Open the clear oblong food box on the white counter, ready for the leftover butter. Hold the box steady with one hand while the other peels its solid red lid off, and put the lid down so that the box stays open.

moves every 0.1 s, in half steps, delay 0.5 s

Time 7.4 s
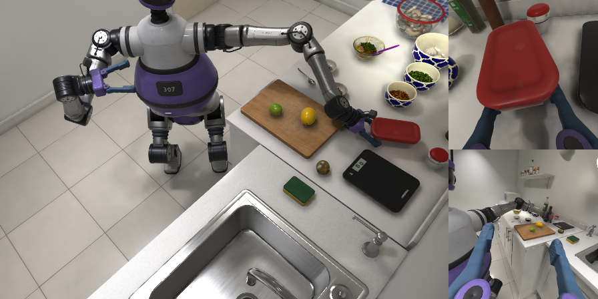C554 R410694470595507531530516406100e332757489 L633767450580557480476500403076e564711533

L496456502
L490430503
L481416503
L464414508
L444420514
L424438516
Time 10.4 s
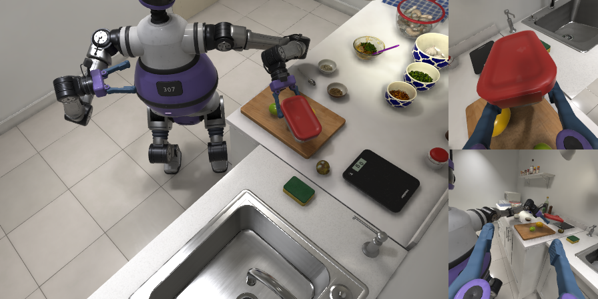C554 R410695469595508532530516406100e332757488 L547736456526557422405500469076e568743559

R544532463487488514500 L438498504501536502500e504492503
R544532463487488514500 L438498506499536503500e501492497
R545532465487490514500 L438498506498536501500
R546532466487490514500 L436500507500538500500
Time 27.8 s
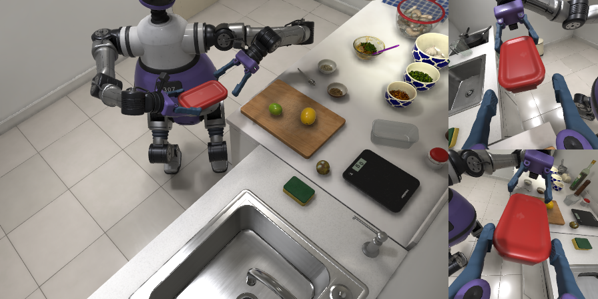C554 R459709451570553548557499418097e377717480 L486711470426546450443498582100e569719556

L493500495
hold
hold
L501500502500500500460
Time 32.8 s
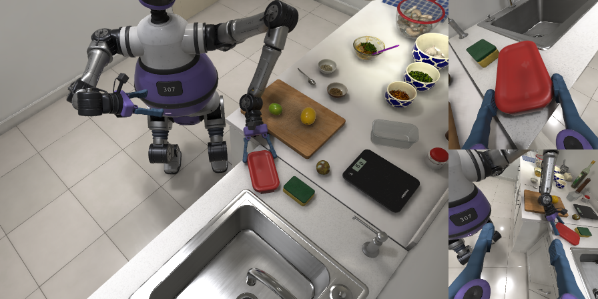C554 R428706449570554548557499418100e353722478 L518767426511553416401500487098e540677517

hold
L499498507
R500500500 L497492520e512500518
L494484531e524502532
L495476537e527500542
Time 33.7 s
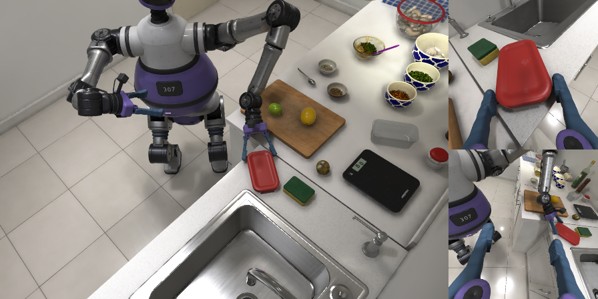C554 R428706449570554548557499418100e353722478 L517766429511553416401500487100e542678519

L497436524e496474556
L496448518e500486546
L498470510e501494527
Le500498509
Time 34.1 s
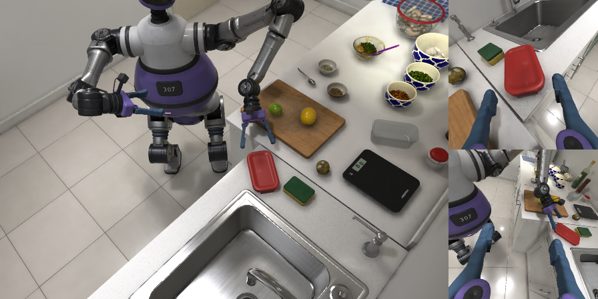C554 R428706449570553548557499418100e353722478 L516755437511553416401500487100e547675531

hold
hold
hold
hold
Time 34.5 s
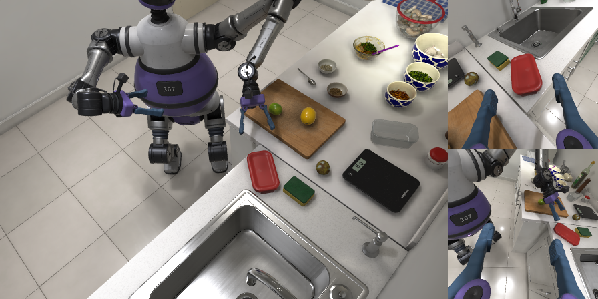C554 R428706449570554548557499418100e353722478 L515742442511553416401500487100e547670544

L500500500
hold
hold
hold
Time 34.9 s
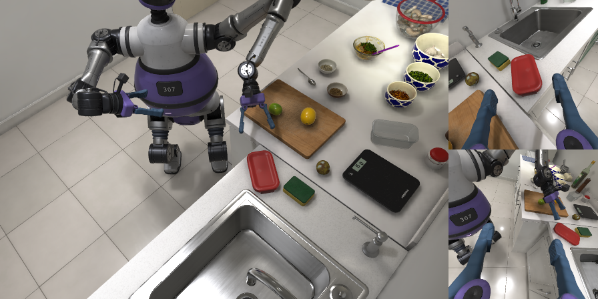C554 R428706449570554548557499418100e353722478 L515742442511553416401500487100e547670545

hold
hold
hold
hold
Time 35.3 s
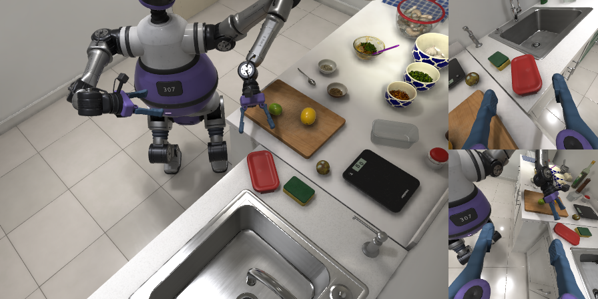C554 R428706449570554548557499418100e353722478 L515742442511553416401500487100e547670545

done
